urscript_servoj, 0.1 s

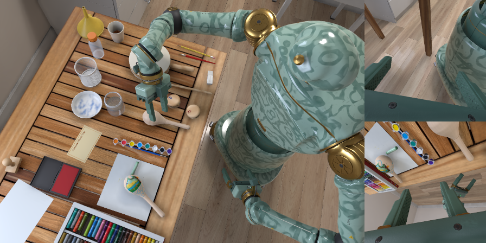R joints 79 46 -41 109 129 -110 156, 540 -162 920, 11 56 -82, -88 -33 -33, 50. L joints 30 55 -59 113 114 -55 91, 311 112 619, -21 -80 -56, -87 42 -27, 110. Torso joints 162. Camera 683 150 1767, -22 -28 -94, -89 46 7
servoj([1.3762, 0.8092, -0.7102, 1.9104, 2.2587, -1.9156, 2.7185]) # right
rq_move(139) # right
servoj([0.5151, 0.9655, -1.0230, 1.9750, 1.9917, -0.9668, 1.5936]) # left
rq_move(0) # left
set_torso([0.162])

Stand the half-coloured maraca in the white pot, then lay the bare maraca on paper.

servoj([1.4210, 0.8159, -0.7115, 1.9279, 2.2881, -1.9366, 2.7564]) # right
servoj([0.5206, 0.9762, -1.0261, 1.9904, 1.9831, -0.9541, 1.5927]) # left
set_torso([0.150])
